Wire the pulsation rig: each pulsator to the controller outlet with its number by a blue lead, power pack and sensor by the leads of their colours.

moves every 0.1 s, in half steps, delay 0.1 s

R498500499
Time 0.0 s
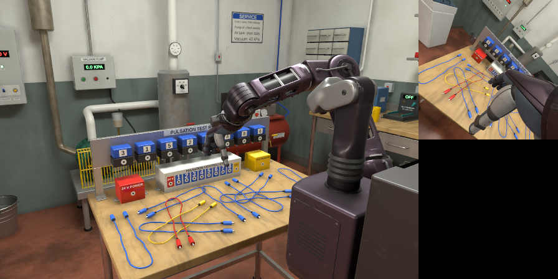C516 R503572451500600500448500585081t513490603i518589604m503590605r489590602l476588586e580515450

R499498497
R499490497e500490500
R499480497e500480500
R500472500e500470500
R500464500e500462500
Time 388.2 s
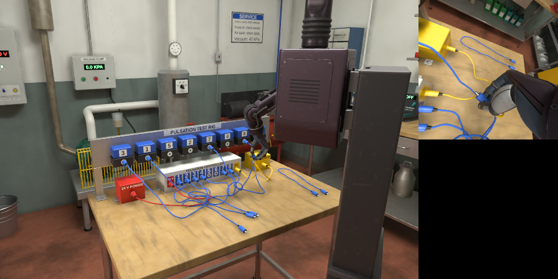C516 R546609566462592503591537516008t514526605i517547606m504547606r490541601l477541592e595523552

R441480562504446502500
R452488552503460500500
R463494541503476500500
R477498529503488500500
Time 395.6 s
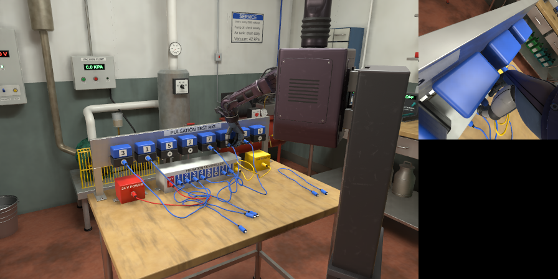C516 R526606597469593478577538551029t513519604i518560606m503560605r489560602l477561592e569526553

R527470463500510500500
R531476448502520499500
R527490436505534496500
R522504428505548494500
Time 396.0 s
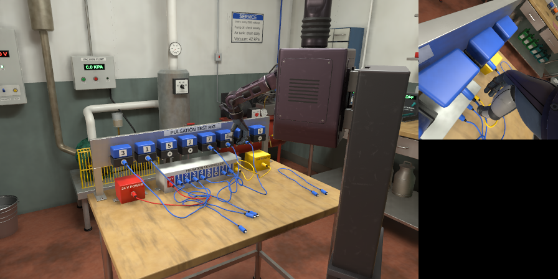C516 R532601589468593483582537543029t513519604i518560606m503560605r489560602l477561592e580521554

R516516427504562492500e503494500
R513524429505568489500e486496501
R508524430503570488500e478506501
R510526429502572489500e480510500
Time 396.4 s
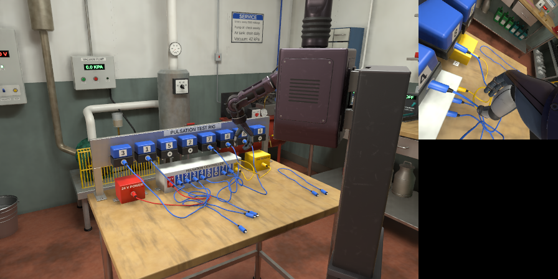C516 R536605574470595501595530504029t513519604i518560606m503560605r489560602l477561592e579521554

R511526430499572488500e480506500
R510524431499572488500e477504499
R508524433499570488500
R508524433496570488500
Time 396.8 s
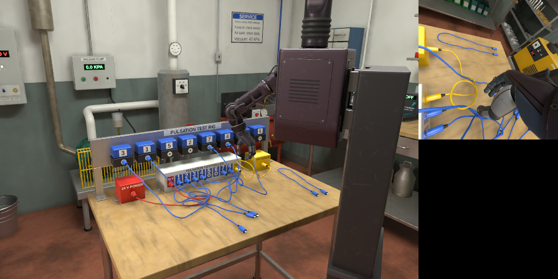C516 R538610561482597514587522456029t513519604i518560606m503560605r489560602l477561592e575523554

R511526433495570489500
R509524434495570489500
R511524433493572490500
R511524433491572491500
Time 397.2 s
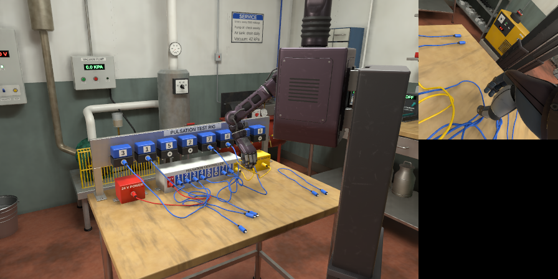C516 R541616547499599516555514418029t513519604i518560606m503560605r489560602l477561592e576527554

R510524436490570493500
R510526436490570493500
R510526436489570495500
R513524436489570498500
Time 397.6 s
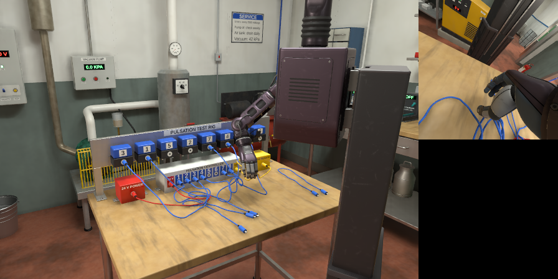C516 R543621533511599506507506400029t513519604i518560606m503560605r489560602l477561592e582531553

R513524436487570499500
R513526436487570499500
R511526437488568501500
R507528441490560503500
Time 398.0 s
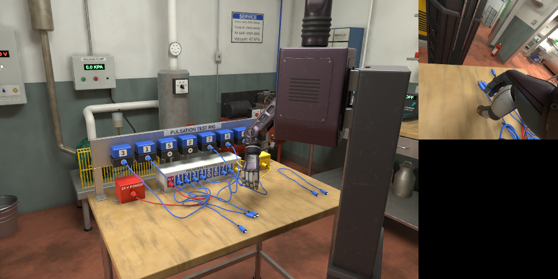C516 R546627519512599492457497410029t513519604i518560606m503560605r489560602l477561592e591534551

R501530447492546503500
R497532458495534504500
R492530469497520502500
R490522480
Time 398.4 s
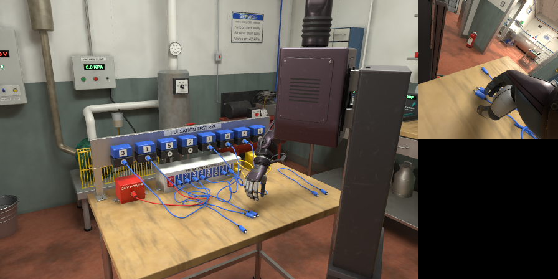C516 R546634509506598483430492429029t513519604i518560606m503560605r489560602l477561592e593539549

R492514489501502502500
R494506495
hold
hold
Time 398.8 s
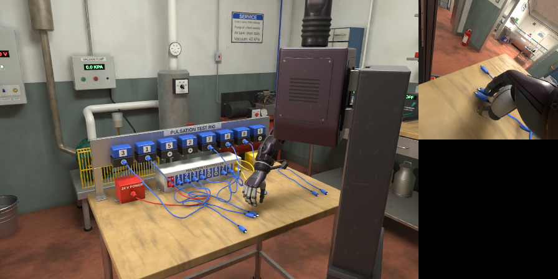C516 R545636507505599484430492429029t513519604i518560606m503560605r489560602l477561592e591541549

R493506493499496498500
R485514489498494497500
R483520487
R486524491499498498500
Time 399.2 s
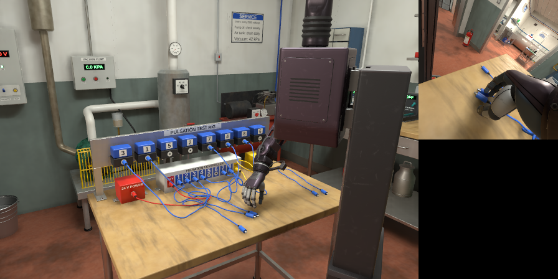C516 R543639506507598483431492428029t513519604i518560606m503560605r489560602l477561592e588544548

R490520490
R490514490
R489510488
R488510487
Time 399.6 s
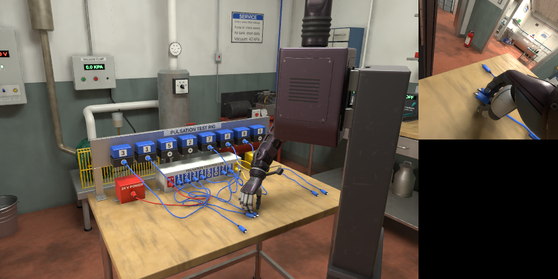C516 R541642504507598482432492427028t513519604i518559605m503559605r489560602l477561592e585547547

R490514490
R496518495
R501520502i500504500m500505502
R502520503503500498500i500505501m500506503
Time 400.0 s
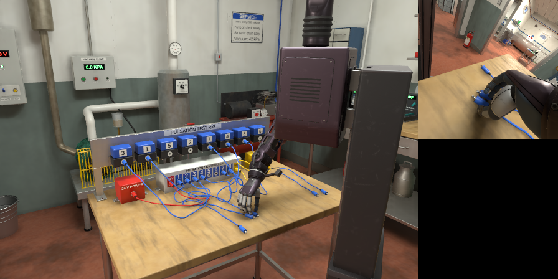C516 R539642502506598481432490427025t513519604i518557604m503556603r489560602l477561592e584548547

R502520503m500507504
Ri499505502m500507504
Rm500507504
R501520502i499505502m500508504
